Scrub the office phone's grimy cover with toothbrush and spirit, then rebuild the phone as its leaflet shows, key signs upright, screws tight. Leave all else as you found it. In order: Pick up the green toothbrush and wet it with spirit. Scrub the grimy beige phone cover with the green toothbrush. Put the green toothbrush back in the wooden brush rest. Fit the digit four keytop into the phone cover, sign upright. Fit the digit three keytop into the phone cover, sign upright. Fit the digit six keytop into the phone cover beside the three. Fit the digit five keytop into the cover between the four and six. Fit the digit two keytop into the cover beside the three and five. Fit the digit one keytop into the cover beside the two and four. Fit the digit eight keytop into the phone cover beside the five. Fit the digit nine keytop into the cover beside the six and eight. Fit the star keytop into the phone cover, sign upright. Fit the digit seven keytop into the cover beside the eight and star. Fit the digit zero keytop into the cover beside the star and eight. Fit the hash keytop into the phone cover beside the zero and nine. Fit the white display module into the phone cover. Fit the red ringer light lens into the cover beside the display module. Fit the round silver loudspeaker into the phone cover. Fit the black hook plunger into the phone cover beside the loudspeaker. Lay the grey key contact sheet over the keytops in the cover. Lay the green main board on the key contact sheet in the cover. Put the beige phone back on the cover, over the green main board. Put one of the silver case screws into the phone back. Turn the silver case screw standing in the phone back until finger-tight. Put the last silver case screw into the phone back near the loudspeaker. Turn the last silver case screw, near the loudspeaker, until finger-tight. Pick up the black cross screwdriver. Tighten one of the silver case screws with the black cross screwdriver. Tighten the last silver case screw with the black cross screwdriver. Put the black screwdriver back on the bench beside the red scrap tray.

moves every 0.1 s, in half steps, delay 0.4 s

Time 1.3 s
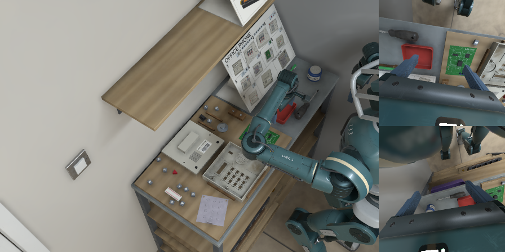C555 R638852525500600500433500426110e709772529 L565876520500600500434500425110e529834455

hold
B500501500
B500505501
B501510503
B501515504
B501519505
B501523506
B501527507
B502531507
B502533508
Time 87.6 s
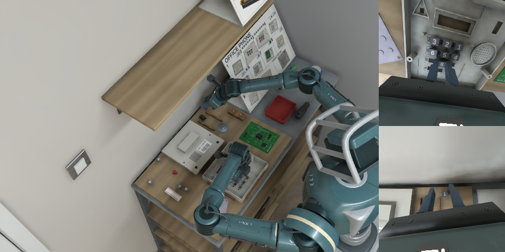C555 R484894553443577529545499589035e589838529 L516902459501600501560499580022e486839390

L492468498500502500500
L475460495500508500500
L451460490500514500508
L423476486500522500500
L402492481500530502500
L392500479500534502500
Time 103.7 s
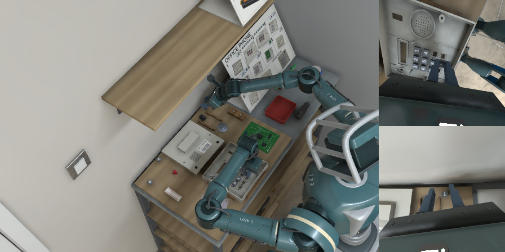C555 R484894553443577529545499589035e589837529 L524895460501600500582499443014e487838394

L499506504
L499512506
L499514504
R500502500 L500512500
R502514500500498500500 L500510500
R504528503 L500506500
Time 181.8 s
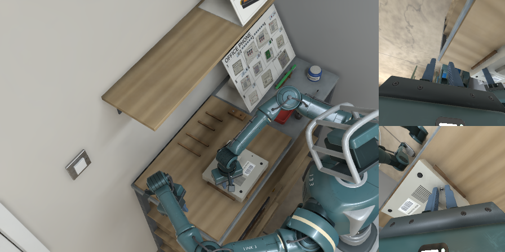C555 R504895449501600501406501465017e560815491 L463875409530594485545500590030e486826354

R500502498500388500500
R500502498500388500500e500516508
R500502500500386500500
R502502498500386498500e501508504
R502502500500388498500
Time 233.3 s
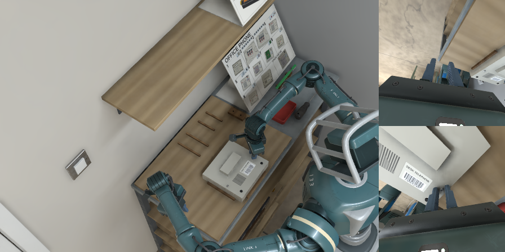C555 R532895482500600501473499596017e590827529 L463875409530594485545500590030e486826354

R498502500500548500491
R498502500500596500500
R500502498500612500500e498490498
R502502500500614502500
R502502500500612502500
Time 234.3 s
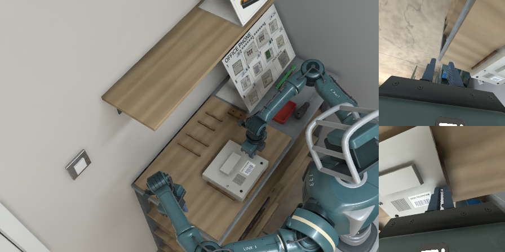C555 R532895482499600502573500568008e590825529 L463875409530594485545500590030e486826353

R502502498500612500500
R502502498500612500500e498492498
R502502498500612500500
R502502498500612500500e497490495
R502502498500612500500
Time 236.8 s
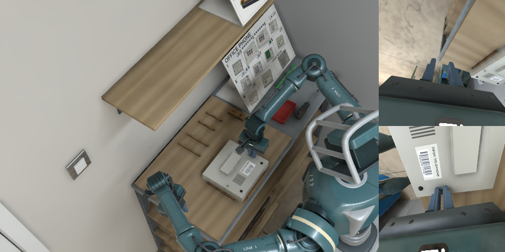C555 R532895482500600500413500549009e588812524 L463875409530594485545500590030e486826353

R500502498498386498500e498514502
R500502498500386500500
R501502496500388500500
R500502498500388498500e496512501
R500502500500388498500
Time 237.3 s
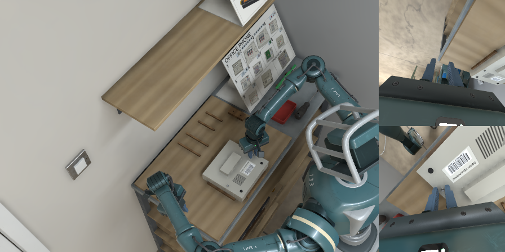C555 R532895483501600501414501449017e589817526 L463875409530594485545500590030e486826354

R502502500500388498500e500508502
R502502500500388500500
R502502500500388500500e502508502
R502502500500386498500
R502502500500388498500
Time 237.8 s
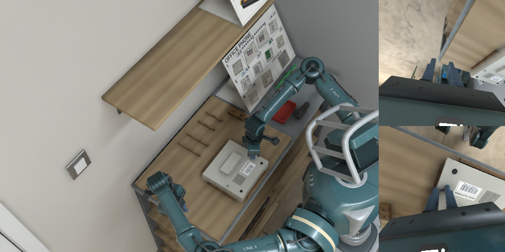C555 R532895482501600502504502400017e588820527 L463875409530594485545500590030e486826353

R500502502500388500500e502506502
R500502502502388500500
R502502502502388500500
R500502502500388500500e502506502
R499502504500386500500
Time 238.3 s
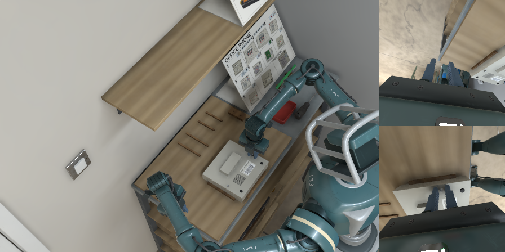C555 R532895482500600501589501454017e589823528 L463875409530594485545500590030e486826353

R499502504502388500500
R500502502500388500500e502508502
R498502502500388500500
R498502502500388502500e504506503
R498502502500388502500
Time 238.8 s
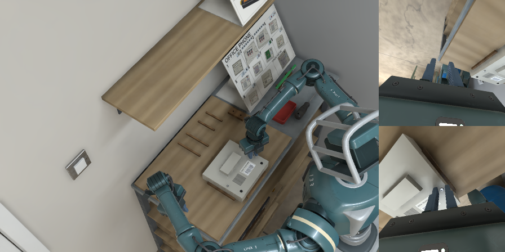C555 R532895482500600502583500556017e589825528 L463875409530594485545500590030e486826354

R498502502500396502500
R498502500500434500500e500498500
hold
R498502500500496502500
hold
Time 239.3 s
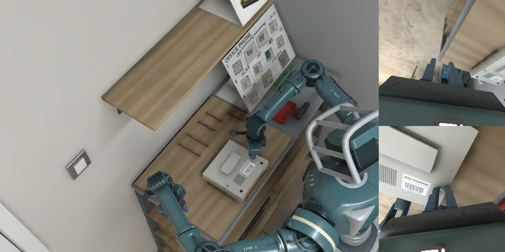C555 R532895482500600500492500600017e590827529 L463875409530594485545500590030e486826354

R498502500500500500500
hold
hold
R498502500500548500491
R498502500500596502500
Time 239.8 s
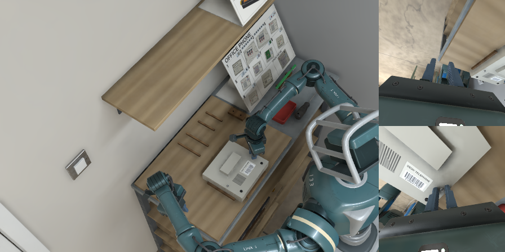C555 R532895482499600500473500596017e590826529 L463875409530594485545500590030e486826353

R500502498500612502500e502492500
R502502500500612500500
R502502500498612500500
R502502500498614500497e498494498
R502502500500612500500
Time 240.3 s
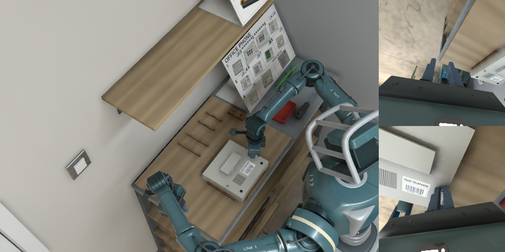C555 R532895482499600501518499598008e590826529 L463875409530594485545500590030e486826354

R502502500500612498500
R502502500500612500500e498492498
R502502498500612500500
R502502498500612500500e497488495
R502502498500612500500
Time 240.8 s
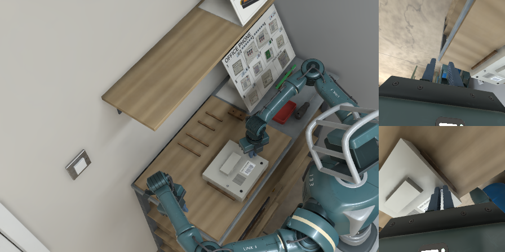C555 R532895482499600502595500532008e589824528 L463875409530594485545500590030e486826354

R502502498500612500500
R502502498498612500500e498494498
R502502498498612500500
R502502498500612498500e497490495
R502502498500612498500
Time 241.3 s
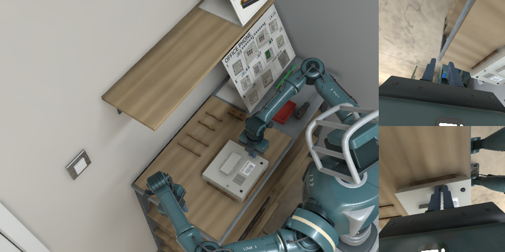C555 R532895482500600502574502433008e589822528 L463875409530594485545500590030e486826354

R500504500500612500500e497490495
R500504500498612500500
R500504500498612500500
R502504500500614500500e499488496
R502504500500614498500
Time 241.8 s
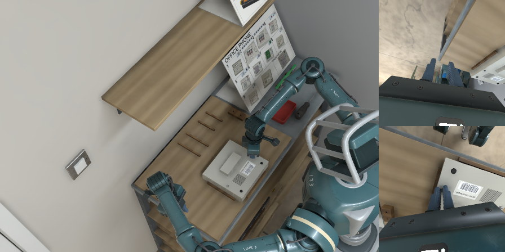C555 R532895482501600502477502403008e588820527 L463875409530594485545500590030e486826353

R502504500500612498500e497486493
R500504500500612500500
R502504500500614500500e499484494
R502504500498604500500
R502504500498566500500
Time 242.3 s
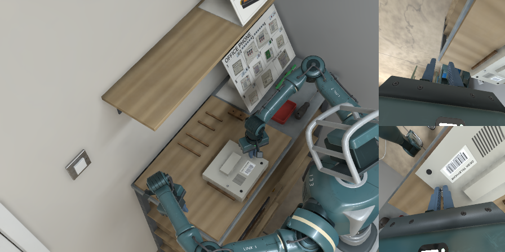C555 R532895482501600501404501473008e588817526 L463875409530594485545500590030e486826354

hold
hold
R502504500500500498500
hold
hold
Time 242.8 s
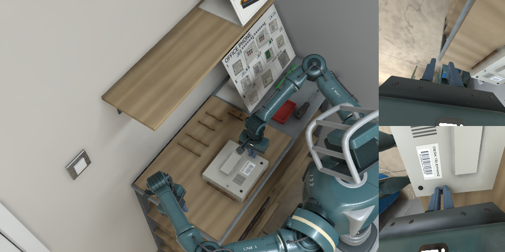C555 R532895482499600500415499553008e588813525 L463875409530594485545500590030e486826354

R502504500500500500509
hold
hold
hold
R497502504500498500500
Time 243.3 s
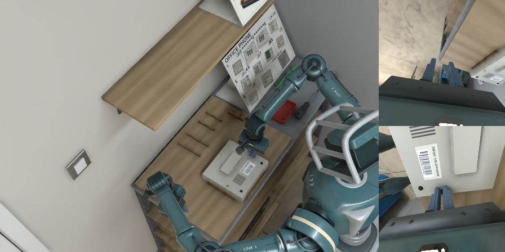C555 R532895482500600500415500553008e588813524 L463875409530594485545500590030e486826354

R501490506500494500500
R506478511500486500500
R520480523498466502500
R535492536498446502525e551500529
R545498546500436502500
R549498549500430502500
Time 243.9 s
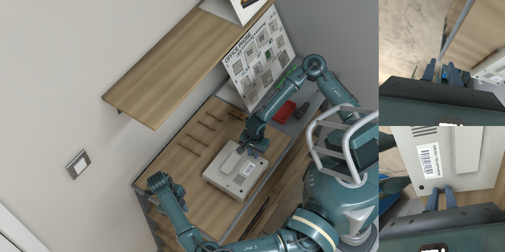C555 R533895482500600500415500552017e589813525 L463875409530594485545500590030e486826353

R551500551500428502500
R551502551500428502500
R551500551500428502500e575512522
R551500551500428502500e576514518
R549500551500428502500e575516514
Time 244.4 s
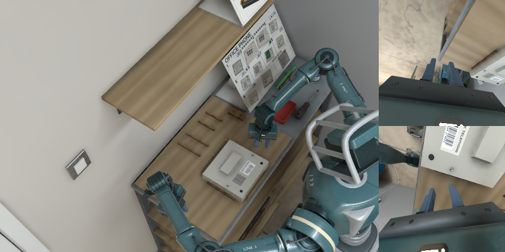C555 R543892493499600499400499505038e603814532 L463875409530594485545499590030e486826354

R551500551502426502500e576518510
R551500551501426504500e577518504
R551500551501428504500
R549500551502428502500
R549500551502428502500
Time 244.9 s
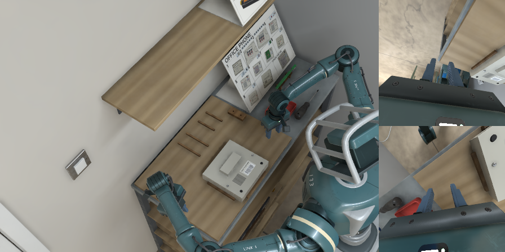C555 R557892507499600497419497441042e624819538 L463875409530594485545499590030e486826353

R550500553501426504500
R549500551503428505500
R549500551503428505500
R548500553503428505500
R550500553503428505500
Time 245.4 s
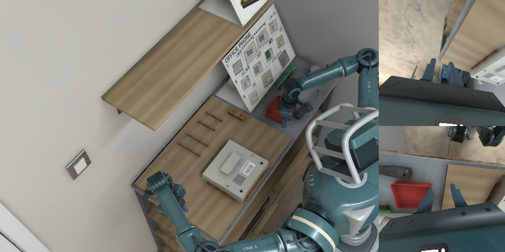C555 R571892521498600496476496403042e645825538 L463875409530594485545499590030e486826353

R551502551503428505500
R545504548503430505500
R542506545503436505500
R530514531503456505500
R515520515502478502500
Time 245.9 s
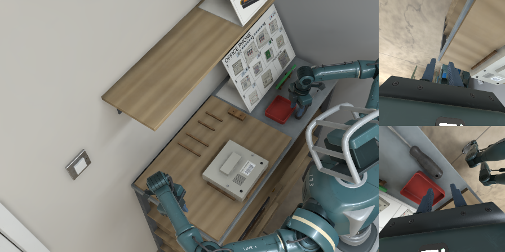C555 R585892535496600495543497410042e663833533 L463875409530594485545499590030e486826353

R505514505502492500500
R500506502
hold
R500500500
R503500505500500498504
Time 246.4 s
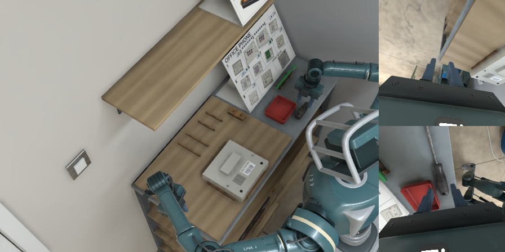C555 R595895545494600494579501439042e671837528 L463875409530594485545500590030e486826353

R517506524503500496500
R530516543503502496500
R524534532
R510548512
R502546500
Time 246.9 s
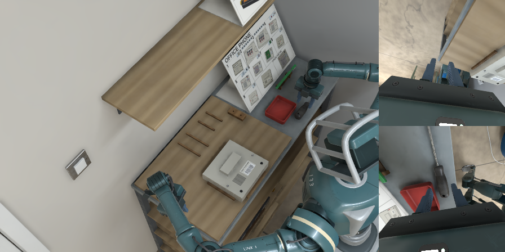C555 R595896545495600495580501440045e671837528 L463875409530594485545500590030e486826353

R500538500
R500524500
R500510500
hold
R500500500500500500460
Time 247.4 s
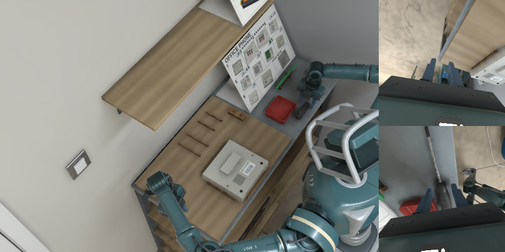C555 R600905551497600496579500439046e671838528 L463875409530594485545500590030e486826353

R500500500500500500460
R500500500500500500460
hold
hold
hold
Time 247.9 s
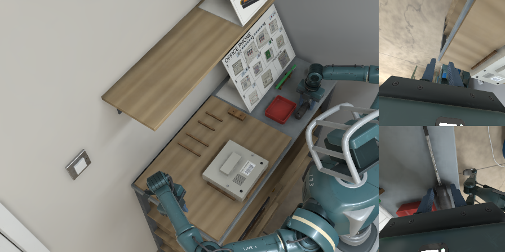C555 R600908551497600496579500439041e671838528 L463875409530594485545500590030e486826353

R500496500
R498480498
R495460495502504500500
R483438482500514498500
R469426465500526498500
R447444440500542500500
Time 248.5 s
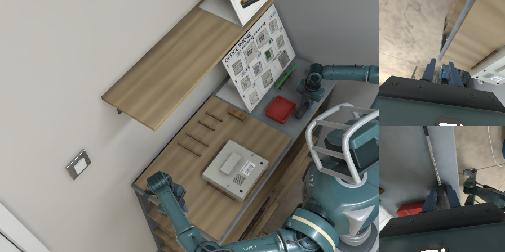C555 R600907551497600496579500439026e671838528 L463875409530594485545500590030e486826354

R431474420498556500500
R425492411498562500500e432468531
R421498408498564500500e422460533
R421498410498566502500e406462529
R423504410498564502500e399464524
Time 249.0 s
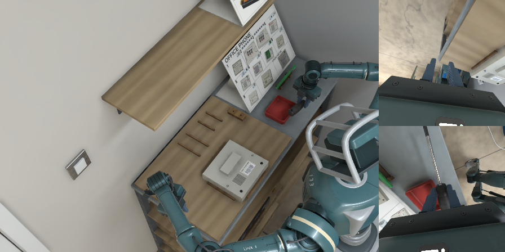C555 R591893541496600498561501421026e668836530 L463875409530594485545500590030e486826354

R431516420498556502500e400476518
R444530437498546502500e412490510
R465534460498530502500
R483530482500514502500
R495526495
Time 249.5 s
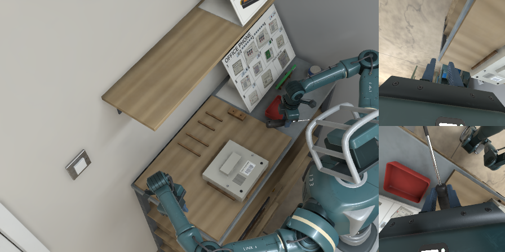C555 R569893517495600501506501400026e645827538 L463875409530594485545500590030e486826354

R500522500
R500518500
R498512500
R500506500
R500504500
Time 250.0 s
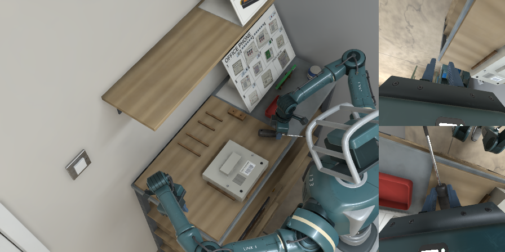C555 R562901510495600502488501401026e631826540 L463875409530594485545500590030e486826353

hold
R500502500500500500522
hold
hold
hold
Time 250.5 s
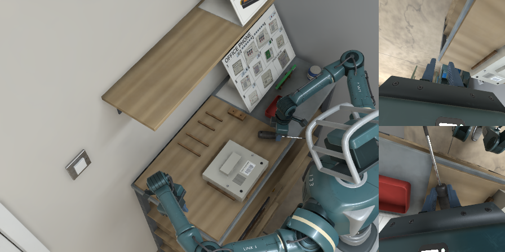C555 R562903509495600502488501401026e630828540 L463875409530594485545500590030e486826354

hold
hold
R500500502500500498500
R498498502499500487500
R496496501496502473500
R491494502494502452500
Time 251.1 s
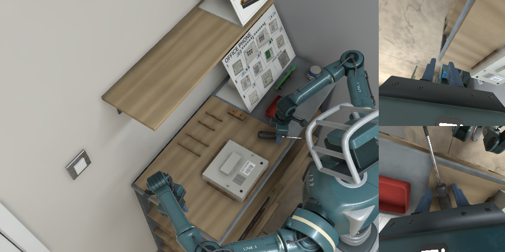C555 R562904509495600502488501401048e630828540 L463875409530594485545500590030e486826354

R487492505493500435500
R483494503493500427500
R484496501493500425500e361518451
R485498503493500427500e370532440
R485498505492500431500e391552436
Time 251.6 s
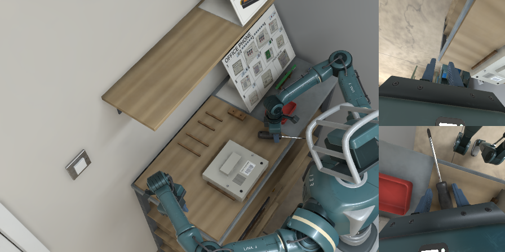C555 R561902510522598498487501401048e619826539 L463875409530594485545500590030e486826354

R489498504493500445500e407536436
R493498503498500463500e433504441
R495498503501500484500e463490464
R498500502501500496500
hold
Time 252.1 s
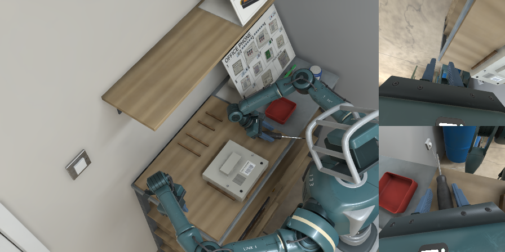C555 R556901510578561490487500401048e583834525 L463875409530594485545500590030e486826353

hold
R500506498
R499510496502498500500
R499508496
R500504498500500500460
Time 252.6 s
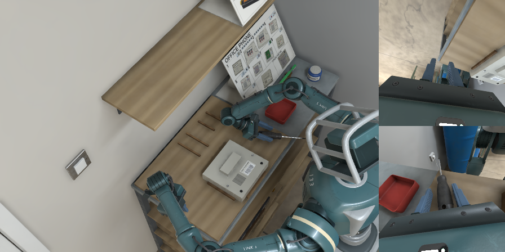C555 R555901510585552489487501401048e574834517 L463875409530594485545500590030e486826354

R500502500500500500460
R500500500500500500460
R500500500500500500461
hold
hold
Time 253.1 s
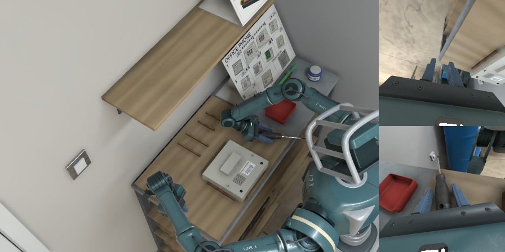C555 R555902510585552490488501401043e573835517 L463875409530594485545500590030e486826354

R500498500
R500488500500496500500
R500472500500492502500
R500446502500484508500e511448506
R500422502501476516500e521420508
R500406502499468526500e542400513
R498400500496462538500e560396517
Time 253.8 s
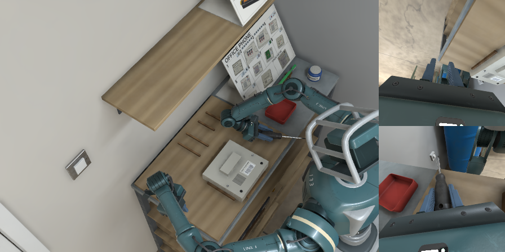C555 R555902510585552491489501401033e573834517 L463875409530594485545500590030e486826353

R493400494490454547500e577404520
R485400485485448554500e590414519
R474406470476444556500
R461416453470442555500
R448438438465442550500
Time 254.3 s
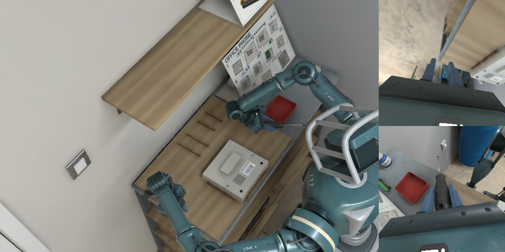C555 R555880510572569511514501401033e583812520 L463875409530594485545500590030e486826354

R438458424460442547500e529506516
R430476414452442543500e510524519
R429488410448442536500e490542518
R427494409449442528500e465554513
R427496409453442521500e443554500
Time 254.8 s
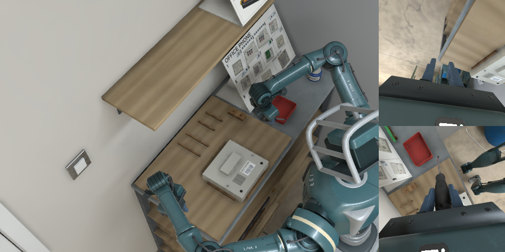C555 R546857500518597516563501422033e604798525 L463875409530594485545500590030e486826354

R429500410461442512500e420548481
R429502410470444506500e402540459
R433504412482450500500e398530440
R438506417490458498500e403520427
R447506432496466499500e421510426
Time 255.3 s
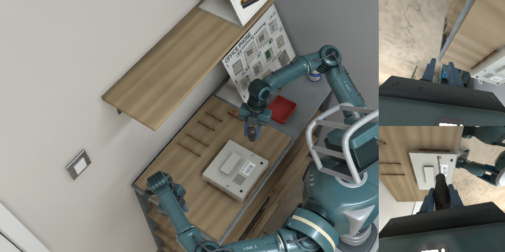C555 R527853476490595471595501468033e598809528 L463875409530594485545500590030e486826353

R458506446500474502500
R473508464500484500500
R484508478500490500500
R491506492
hold
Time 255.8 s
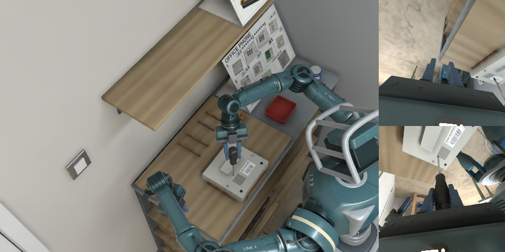C555 R509853454506589454599500513033e573815512 L463875409530594485545500590030e486826353

hold
hold
R503502495500498502500
R504504491498498502500
R501508494
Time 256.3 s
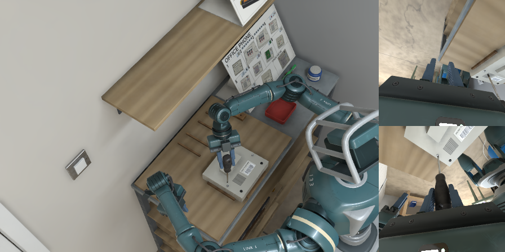C555 R505855448510589455598500521033e567817505 L463875409530594485545500590030e486826354

R500512500
R500512500
R500510500
R500508500
R500508500
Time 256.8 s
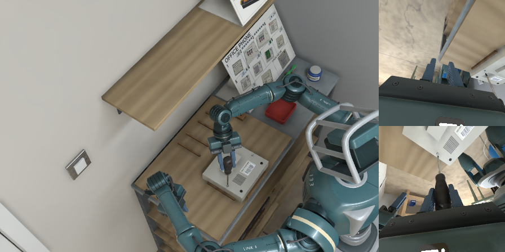C555 R505856447510588454597501522033e567818505 L463875409530594485545500590030e486826353

R500508500
R500508500500504500500
R500508500500526500500
R498508500500550500500e530484533
R498508500500560500500e536476534
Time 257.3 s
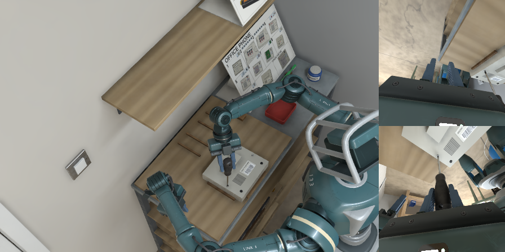C555 R505859447510589455597501522033e567819506 L463875409530594485545500590030e486826354

R498508500500564498500e535472528
R498508502500566498500e532468521
R500508502500566498500e530462512
R500508502501566496500e526454501
R500508502499568496500e520448490
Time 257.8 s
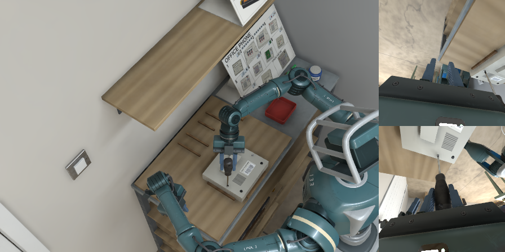C555 R505859447495588454600502492033e572816512 L463875409530594485545500590030e486826354

R500510502499568496500e518442481
R502510502499568496500
R502510502501568496500
R502510502501568496500
R502512502499570496500e501438435
